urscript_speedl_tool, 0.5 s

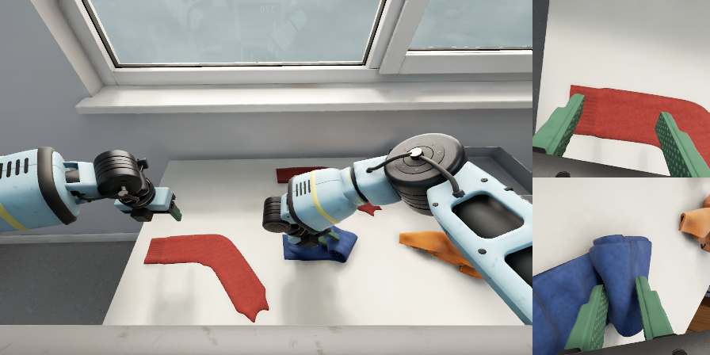R 185 579 280, 76 65 0, 65 -76 1, 28. L -280 499 307, 0 99 17, 100 0 0, 70. Base. Head 0 48. Camera 1379, 0 74 67, 100 0 0

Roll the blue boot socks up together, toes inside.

speedl(in_tool([0.001, -0.013, -0.037, 0.07, 0.00, 0.00]), a=5) # right
rq_move(180) # right
speedl(in_tool([0.000, 0.000, 0.000, 0.00, 0.00, 0.00]), a=5) # left
rq_move(92) # left
set_base([0.000, 0.000, 0.000])
set_head([0.00, 0.00])
